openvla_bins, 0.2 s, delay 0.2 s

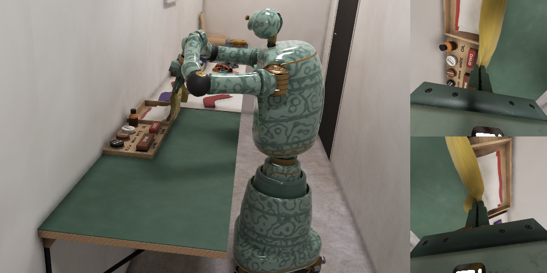R -111 -262 1950, -38 85 36, -92 -39 -5, 2. L -128 -202 1798, -36 86 37, 93 38 3, 3. Base. Camera 674, 6 -93 -36

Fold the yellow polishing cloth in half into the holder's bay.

108 118 149 128 123 142 3 108 119 149 129 122 142 13 128 128 128
